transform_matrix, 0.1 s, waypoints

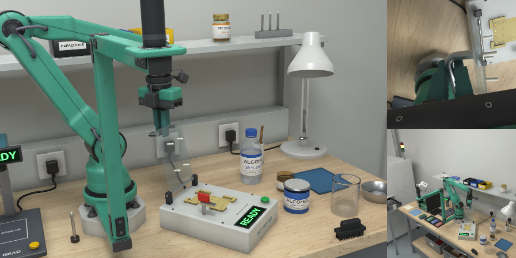R 158 18 221, 1 0 -100, 56 -83 0, 10. Camera -176 -1009 560, 36 88 -30, 92 -39 -4
matrix: 0.825 0.565 0.006 0.158 0.565 -0.825 0.001 0.018 0.005 0.003 -1.000 0.221; gripper: 0.010

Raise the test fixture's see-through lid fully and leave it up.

matrix: 0.821 0.571 0.004 0.157 0.571 -0.821 -0.001 0.018 0.003 0.004 -1.000 0.221; gripper: 0.000
